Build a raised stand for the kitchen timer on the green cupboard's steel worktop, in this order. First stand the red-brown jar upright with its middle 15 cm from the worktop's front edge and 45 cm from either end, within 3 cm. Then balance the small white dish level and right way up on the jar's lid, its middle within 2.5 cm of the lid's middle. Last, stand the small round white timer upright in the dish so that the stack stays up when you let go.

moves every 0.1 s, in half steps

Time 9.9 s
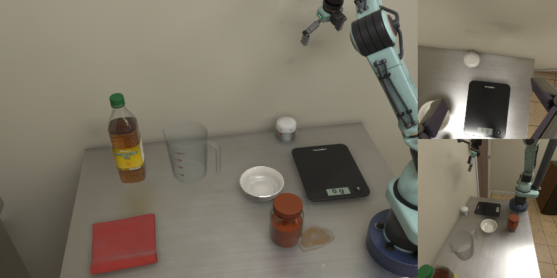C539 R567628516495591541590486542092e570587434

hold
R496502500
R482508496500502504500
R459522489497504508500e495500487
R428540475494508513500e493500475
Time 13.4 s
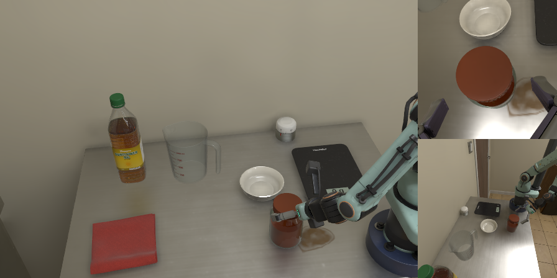C539 R540692427476573564593500535092e578595381

R485566539
R488550533
R491534525
R494522519
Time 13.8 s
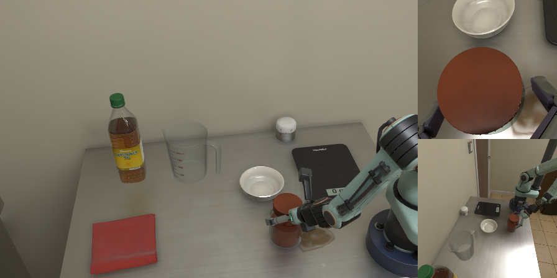C539 R538701432476573564594500535092e569604378

hold
hold
hold
R500500500500500500472
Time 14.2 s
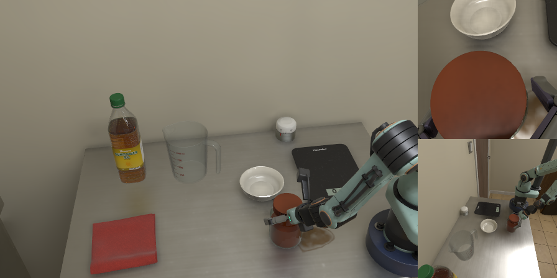C539 R538703434476573564593500535092e567606378

hold
hold
hold
hold
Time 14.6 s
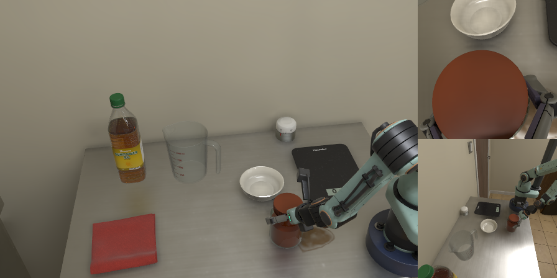C539 R538703434476573564594500535078e567605378

hold
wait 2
R500494500
R500484500
R500468500
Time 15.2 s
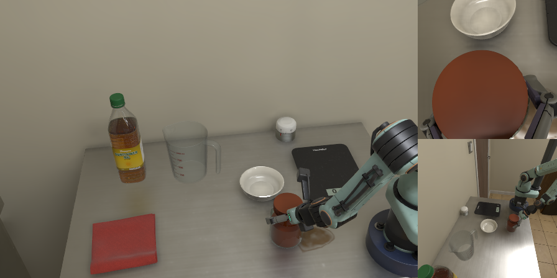C539 R538702434476573564593500536078e568605378

R500454500
R500452500
R500456500
hold
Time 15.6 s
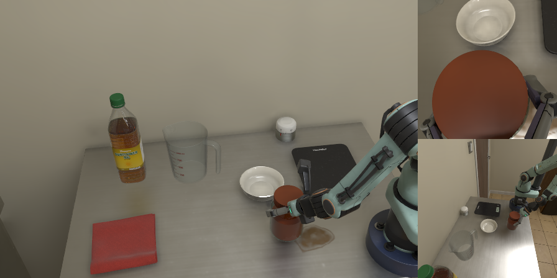C539 R538696434476573564593500536078e572598382

R500484500
hold
hold
hold
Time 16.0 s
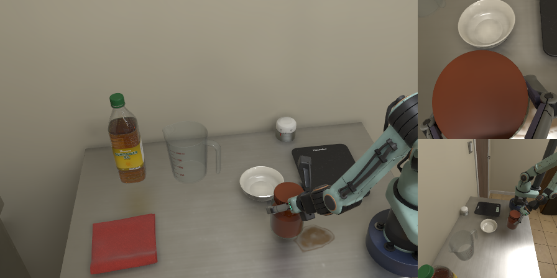C539 R538694434476573564594500535078e573597383

R490496499500494500500
R478496497500490500500
R458494497500480500500
R440494495500474500500
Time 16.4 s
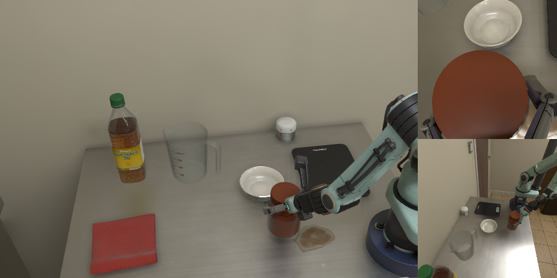C539 R535694433473573563592500540078e572597383

R418498494500464500500
R404502491500458500500
R402510491500456500500e465524504
R410516491500458502500
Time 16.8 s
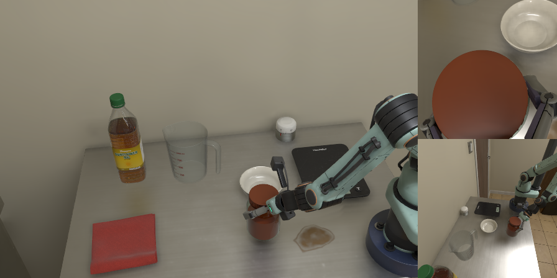C539 R523694433463573557583500555078e568599385

R432524492500468502500
R456530495500478500500
R478534495
R490530497
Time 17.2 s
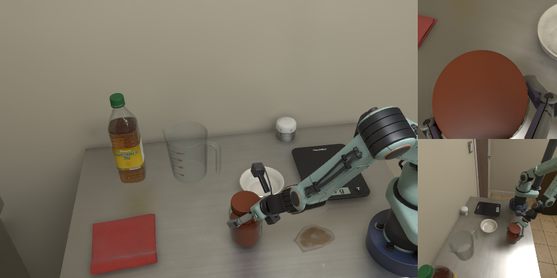C539 R512699432453573549572500569078e563604384

R496524498
R500516500
R500510500
R500508500500500500514
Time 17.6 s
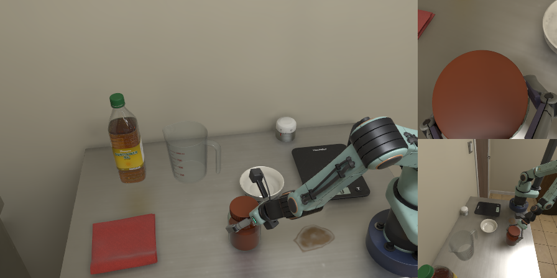C539 R512703432453573549572500570078e560607383

hold
hold
hold
hold
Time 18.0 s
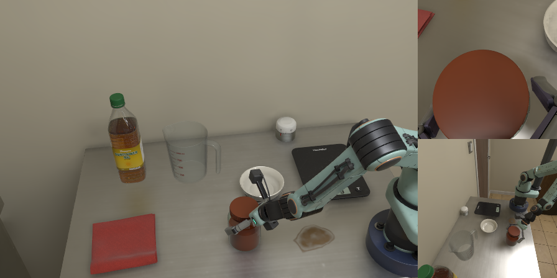C539 R512703431453573549572500570092e560608383

hold
R509490493
R516476484
R530454471
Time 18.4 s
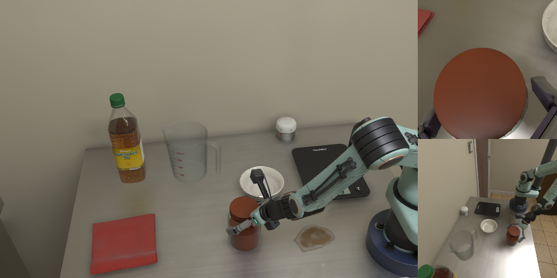C539 R513702431453573549572500570092e561607383

R539436462500500500494
R542418469502498498500
R538408484505494495484
R525412525509490491500
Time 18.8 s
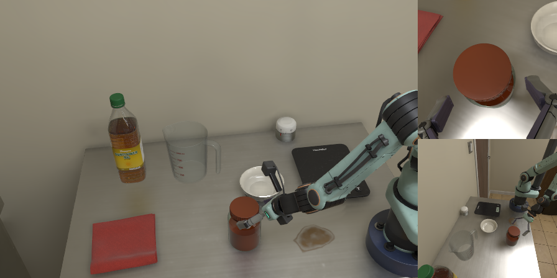C539 R519690426453573549571499571077e573595385

R514426566514488487487
R508450606516486486500
R507474630518484484484
R508508636518482486500
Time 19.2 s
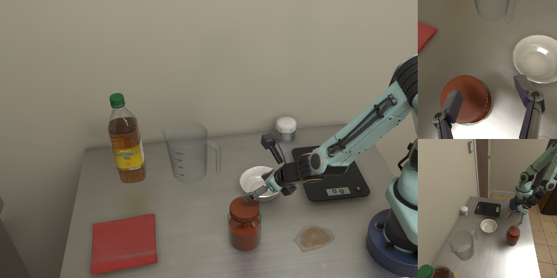C539 R521681436454573551566490575062e576588396

R511540628520482486487
R512572602520482486500
R510590572518484488494
R507586541513488489500
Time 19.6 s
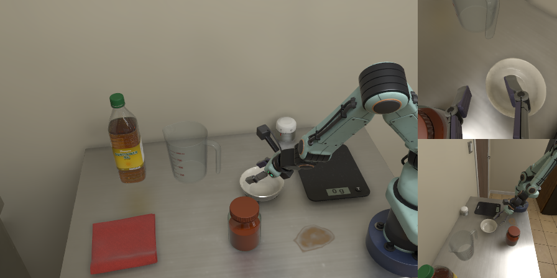C539 R522689456455571554556475579040e562595399

R506570521509492493500
R503544508
hold
R500508502502498500500
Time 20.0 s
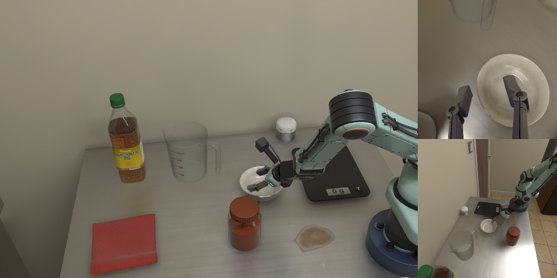C539 R523698459455570555552471580040e554605398

hold
hold
hold
R498512500e491516491
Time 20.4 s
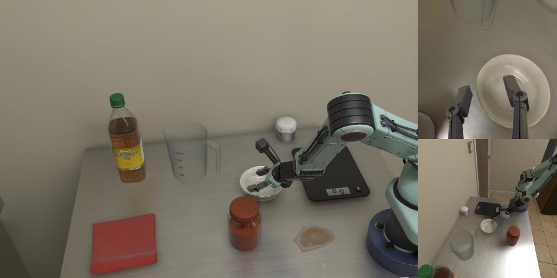C539 R523698459454570555552470580040e553605397

R496526502e481532488
R492546503
R489558505
R489560505
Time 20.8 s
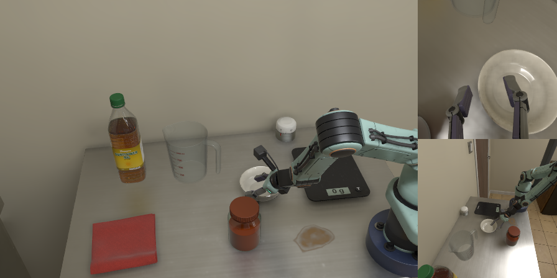C539 R521705460454570555552470580040e549612396

R492552503
R494538503
R496526502
R498516502
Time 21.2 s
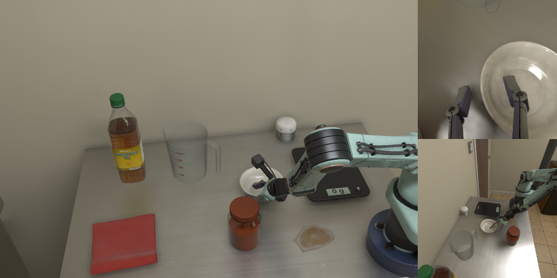C539 R520712460454570555552470580040e545620395

hold
hold
R500500500500500500460
hold
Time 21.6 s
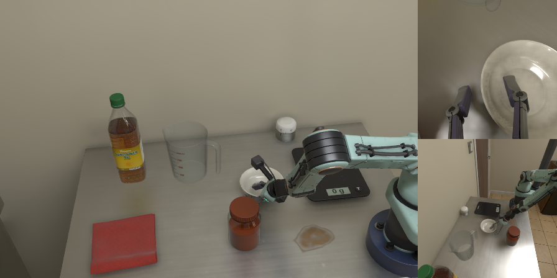C539 R520712460454570555552470580040e545621395

hold
hold
hold
hold
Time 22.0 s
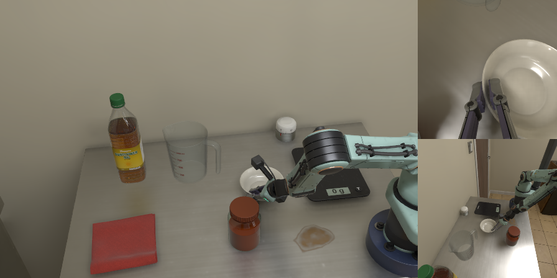C539 R520712460454570555552470580006e545621395

hold
hold
R500488500
R500474500
R498450498
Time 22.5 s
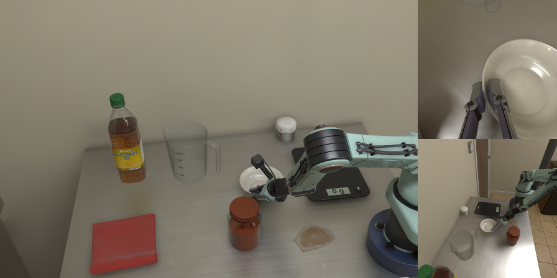C539 R520711460454570555552471580006e545619395

R497430494500498500500
R492408481500494500500
R488394466500488500500
R485392456500486500500
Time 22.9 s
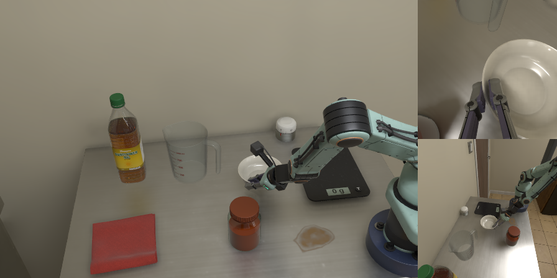C539 R519698458453570554550471582006e554605397

R485400454500486500500
R487422460500488498500
R490444469500490500500
R494466481
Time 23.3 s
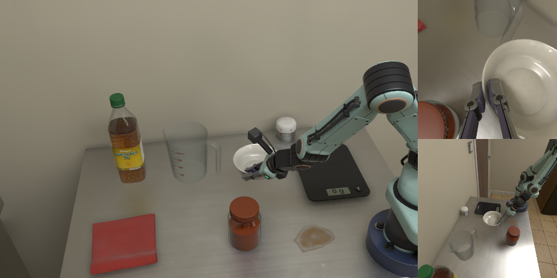C539 R517685452450570551544471585006e567592399

hold
hold
hold
hold
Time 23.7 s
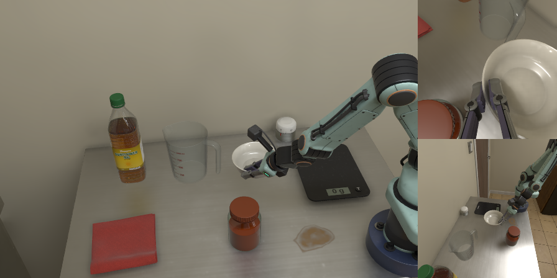C539 R517682450448570549543471586006e569590399

R497488494502498498500
R494476483502496498500
R488462462502492500500
R483456438500488500500
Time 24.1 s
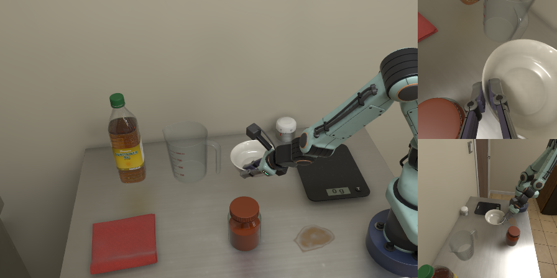C539 R516679448448570549541470586006e572588400

R477464405500482502500
R472478380500480500500
R473492368500480500500
R477500372500482500500
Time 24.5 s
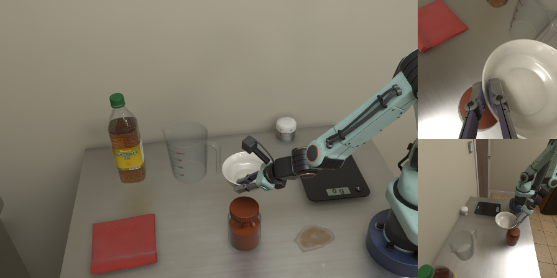C539 R511675429443570543531470590006e579586397

R486514400500486502500e508518453
R492526433500490502500
R496532463
R498532484
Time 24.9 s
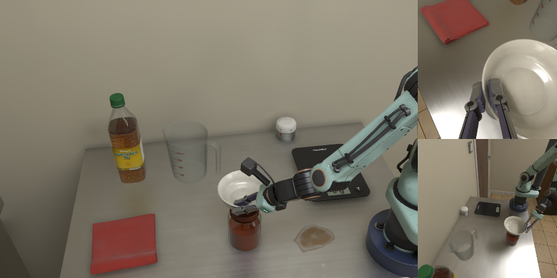C539 R510678418440569540527471592006e579589390

R499526494
R500520498
R500512500
R500508500500500500522
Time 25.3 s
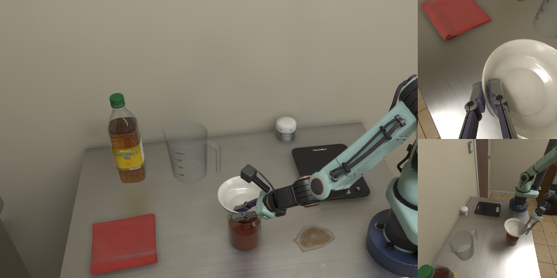C539 R510681417440569539526471592006e577591387

hold
hold
hold
hold
hold
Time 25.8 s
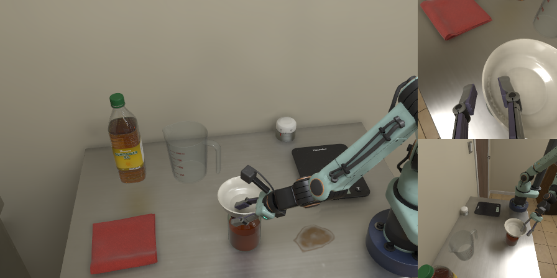C539 R510682417440569539526471592028e577592387

R506486499
R512468497
R520446498
R525432507500502500505
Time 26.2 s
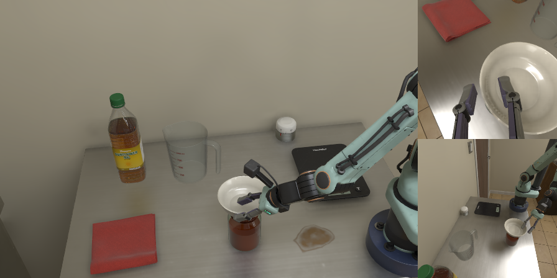C539 R512677417440569539526471592028e580589390

R524434535498510502500
R522448571496518502511
R518468607494526503500
R517484631491532505506
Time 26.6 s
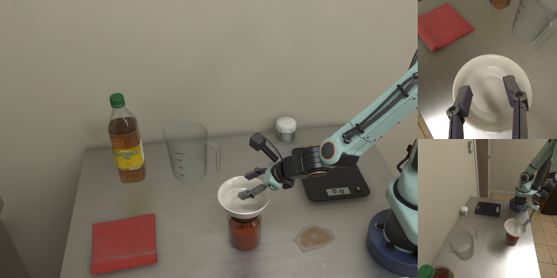C539 R515669428443570543536473590041e586582400

R519496643491534507500
R521504647493536507507
R527516646493536507500
R531528645493536509506e444518516
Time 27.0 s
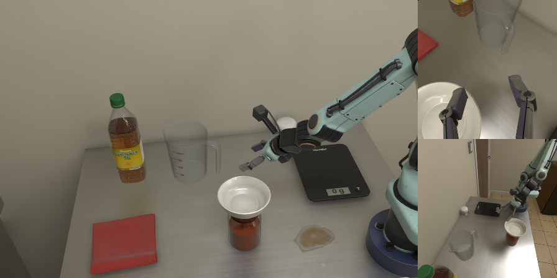C539 R518670451449570551553479582054e583582406

R538538641493536509500
R542544638495536509506
R548548637495536509500
R553550633495536509507
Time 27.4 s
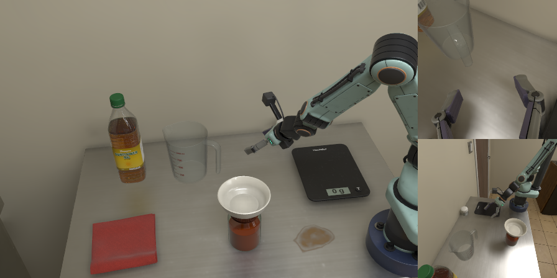C539 R525677474456569558569485570064e571587409

R557550632495536509500
R559552630495536509507
R566552627497536510500
R570552625497536512506
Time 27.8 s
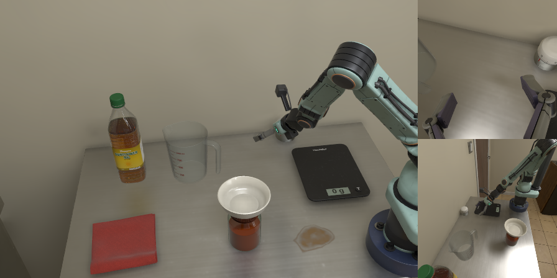C539 R535685494465568564583491556077e558595420

R574550621497536512500
R577550618497536512506
R578548610499534510500
R575544599499532508500
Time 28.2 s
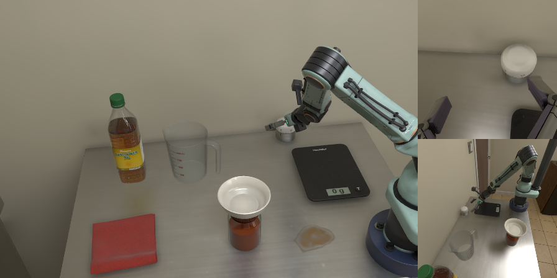C539 R547693513474568569592497539086e551605435

R565536580499526508500
R549528560499520506500
R530516536
R514508518500506502503
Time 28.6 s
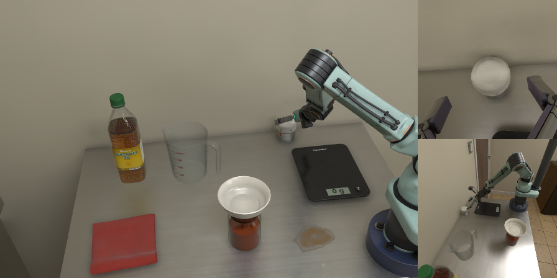C539 R554697522479567571596500529086e549611446

R505502505500502500503
R502502500500502500503
R500500500
R500500500
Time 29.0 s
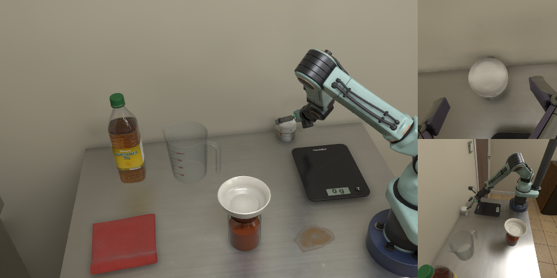C539 R555697522479567571596500528089e549612446

hold
hold
R497510506
R497522512
R491542523
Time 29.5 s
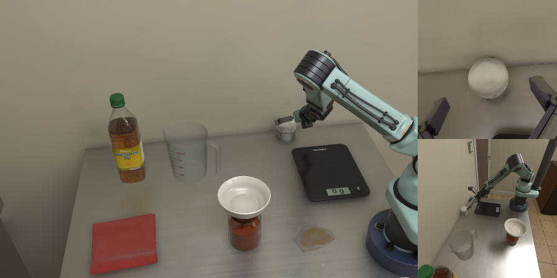C539 R554699523480567571596500528089e549613447

R488556533
R488564537
R488562537
R490552533
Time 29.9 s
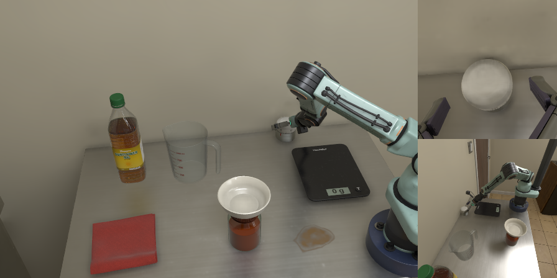C539 R553708528480567571596500527089e546622452

R491540527
R496528520
R496518514
R497510508
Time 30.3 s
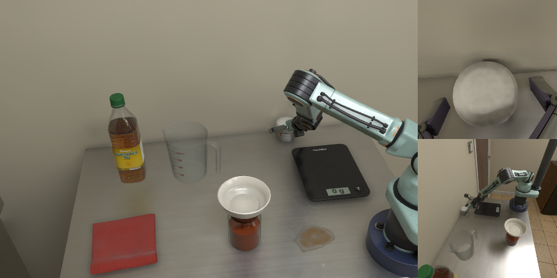C539 R552713532479567571596500528089e546628455

hold
R500502502
R500500500500498500460
R500500500500498500460
